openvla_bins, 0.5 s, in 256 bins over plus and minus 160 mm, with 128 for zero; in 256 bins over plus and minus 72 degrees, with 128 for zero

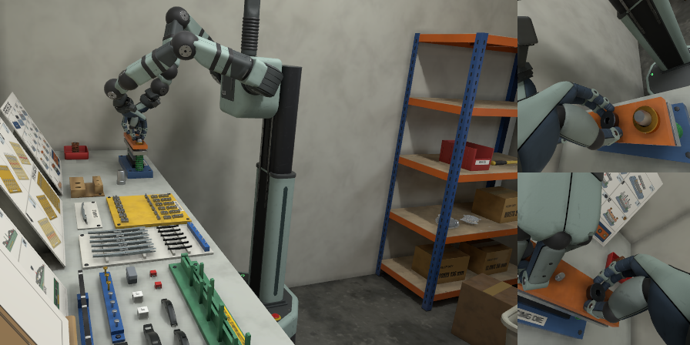R -489 -160 1712, -9 96 26, -99 -5 -14, 23, tips 13 20 104, 20 56 106, 5 56 106, -8 36 47. L -444 -130 1620, -9 96 27, -50 19 -85, 23, tips 12 -21 104, 20 -56 106, 5 -58 106, -9 -36 47. Base. Camera 470, 8 -96 -26

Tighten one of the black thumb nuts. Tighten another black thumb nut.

129 128 127 134 61 109 103 128 124 128 128 132 128 128 133 128 128 128 128 129 127 129 134 60 109 100 128 132 128 128 124 128 128 125 128 128 128 128 128 128 128
